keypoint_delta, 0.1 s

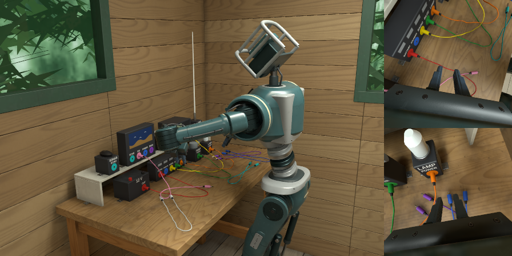R 188 671 2077, -42 86 27, 54 0 84, 27. L -73 601 1614, 18 87 46, 93 0 -36, 27. Base. Camera 1559, -1 26 97, 100 3 0

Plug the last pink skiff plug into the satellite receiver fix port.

R500500500 L520511504523500469537500494 B500500500
